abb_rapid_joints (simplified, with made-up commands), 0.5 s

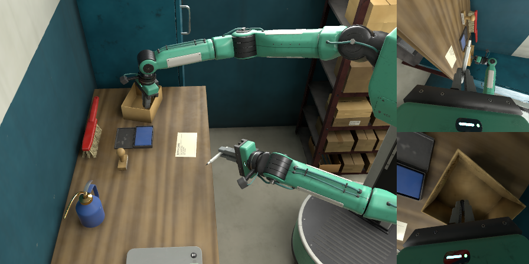R joints 31 70 -23 45 69 -78 -22, 469 -876 39, 8 -10 -99, -24 -97 8, 8. L joints 62 -13 -84 64 89 -21 55, 528 -417 136, 5 -94 -33, -6 -33 94, 8. Torso joints 620. Camera 1201 112 1069, -52 -49 -70, -68 73 -1
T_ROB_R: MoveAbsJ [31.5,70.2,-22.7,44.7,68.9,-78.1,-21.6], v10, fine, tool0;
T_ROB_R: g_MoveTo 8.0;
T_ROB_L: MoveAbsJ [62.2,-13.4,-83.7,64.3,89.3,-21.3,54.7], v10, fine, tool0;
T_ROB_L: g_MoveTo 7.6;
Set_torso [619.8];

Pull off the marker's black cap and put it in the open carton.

T_ROB_R: MoveAbsJ [32.6,69.6,-25.6,42.9,70.1,-76.3,-22.2], v30, fine, tool0;
T_ROB_R: g_MoveTo 23.0;
T_ROB_L: MoveAbsJ [62.2,-13.4,-83.7,64.3,89.3,-21.3,54.6], v10, fine, tool0;
T_ROB_L: g_MoveTo 0.0;
